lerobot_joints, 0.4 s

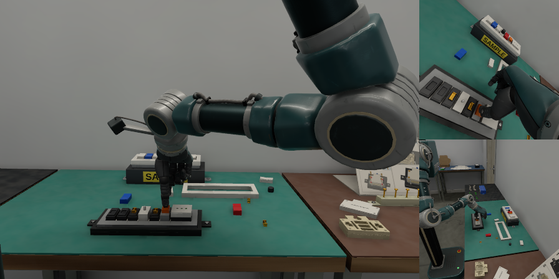R joints 6 37 -49 114 -1 -67 59, 403 -90 53, -2 2 -100, 100 2 -2, 35, tips 13 12 124, 15 80 125, 6 44 74, -10 40 66, -21 39 60. Torso joints 875. Base. Camera -224 -176 309, 98 -1 -19, -1 -100 2
{"j1.pos": 6.2, "j2.pos": 36.8, "j3.pos": -49.2, "j4.pos": 113.6, "j5.pos": -1.3, "j6.pos": -66.8, "j7.pos": 58.7, "grip.pos": 36, "thumb_x.pos": 13.4, "thumb_y.pos": 11.7, "thumb_z.pos": 123.8, "index_x.pos": 14.5, "index_y.pos": 79.5, "index_z.pos": 125.4, "middle_x.pos": 6.4, "middle_y.pos": 43.6, "middle_z.pos": 74.1, "ring_x.pos": -9.9, "ring_y.pos": 40.3, "ring_z.pos": 66.0, "little_x.pos": -21.1, "little_y.pos": 38.9, "little_z.pos": 59.8, "t1.pos": 874.6, "forward.pos": 0.0, "left.pos": 0.0, "turn_left.pos": 0.0}

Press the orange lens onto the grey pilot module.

{"j1.pos": 5.0, "j2.pos": 36.6, "j3.pos": -49.4, "j4.pos": 113.0, "j5.pos": -4.1, "j6.pos": -66.0, "j7.pos": 59.9, "grip.pos": 31, "thumb_x.pos": 16.4, "thumb_y.pos": 16.2, "thumb_z.pos": 124.8, "index_x.pos": 14.6, "index_y.pos": 79.7, "index_z.pos": 125.5, "middle_x.pos": 6.4, "middle_y.pos": 43.1, "middle_z.pos": 74.0, "ring_x.pos": -9.9, "ring_y.pos": 40.4, "ring_z.pos": 65.9, "little_x.pos": -20.9, "little_y.pos": 38.8, "little_z.pos": 59.9, "t1.pos": 873.2, "forward.pos": -0.1, "left.pos": 0.0, "turn_left.pos": 0.0}
